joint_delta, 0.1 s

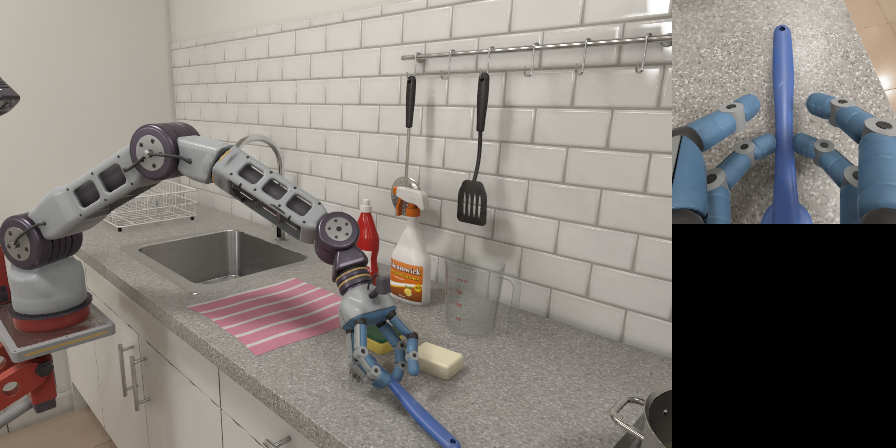R joints 63 55 63 131 -35 -16, 584 -812 215, -14 -68 -72, -98 21 0, 36, tips 18 -26 147, 18 26 147, -18 14 144, -18 -14 144. Torso joints 387. Camera 39 -1270 634, 66 71 -24, 74 -68 1

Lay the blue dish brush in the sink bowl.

R500494498509495489500t500500500i500500500m500489495r500511495
